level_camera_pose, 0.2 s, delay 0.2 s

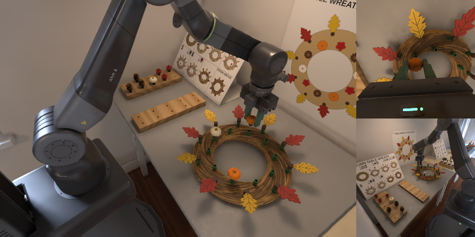R 240 512 546, 0 100 0, 51 0 -86, 35. Base. Camera 618, -2 67 74, 100 3 0
R560628386500600500551500414035 B500500500

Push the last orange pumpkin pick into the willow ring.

R560630386500600500551500414000
